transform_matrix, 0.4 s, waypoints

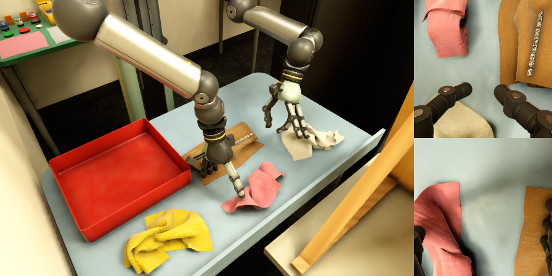R 594 -110 39, 29 -1 -96, -96 0 -29, 126, tips 0 -75 145, 23 74 147, 0 74 147, -23 74 146. L 560 124 101, 18 -46 -87, -98 -7 -16, 24, tips 0 22 145, 23 -103 129, 0 -20 147, -23 -101 131. Base. Camera 974 -440 714, -58 41 -70, 60 80 -2
right matrix: 0.001 -0.956 0.295 0.594 -1.000 -0.003 -0.009 -0.110 0.010 -0.295 -0.956 0.039; gripper: 0.126; thumb: 0.000 -0.075 0.145; index: 0.023 0.074 0.147; middle: 0.000 0.074 0.147; ring: -0.023 0.074 0.146
left matrix: -0.017 -0.984 0.176 0.560 -0.883 -0.068 -0.464 0.124 0.468 -0.163 -0.868 0.101; gripper: 0.024; thumb: 0.000 0.022 0.145; index: 0.023 -0.103 0.129; middle: 0.000 -0.020 0.147; ring: -0.023 -0.101 0.131
base: 0.000 0.000 0.000

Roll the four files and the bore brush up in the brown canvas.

right matrix: 0.002 -0.952 0.306 0.593 -1.000 -0.003 -0.004 -0.110 0.005 -0.306 -0.952 0.035; thumb: 0.000 -0.076 0.145; index: 0.023 0.072 0.147
left matrix: -0.018 -0.984 0.177 0.545 -0.881 -0.068 -0.469 0.105 0.473 -0.164 -0.865 0.096; gripper: 0.023; thumb: 0.000 0.021 0.145; ring: -0.023 -0.103 0.129
